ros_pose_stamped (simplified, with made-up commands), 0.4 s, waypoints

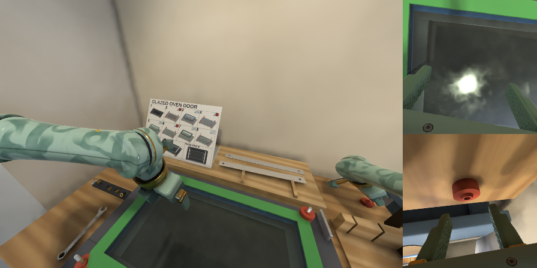R 544 -693 42, -5 -71 -70, 100 -7 0, 50. L 439 90 188, 25 -13 -96, -46 -89 0, 100. Base. Head 0 30. Camera 197 0 534, 87 0 -50, 0 -100 0
right_pose: {position: {x: 0.5438, y: -0.6926, z: 0.0421}, orientation: {x: 0.676, y: 0.627, z: -0.283, w: 0.265}}
right_gripper: {position: 0.0499}
left_pose: {position: {x: 0.4394, y: 0.0902, z: 0.1882}, orientation: {x: 0.961, y: -0.236, z: 0.137, w: 0.032}}
left_gripper: {position: 0.1000}
base: {forward: 0.0000, left: 0.0000, turn_left: 0.000}
head: {pan: 0.002, tilt: 0.523}

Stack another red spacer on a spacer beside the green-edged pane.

right_pose: {position: {x: 0.5439, y: -0.6958, z: 0.0082}, orientation: {x: 0.676, y: 0.627, z: -0.283, w: 0.265}}
left_pose: {position: {x: 0.4396, y: 0.0901, z: 0.1881}, orientation: {x: 0.961, y: -0.236, z: 0.136, w: 0.032}}
base: {forward: 0.0000, left: 0.0001, turn_left: 0.000}
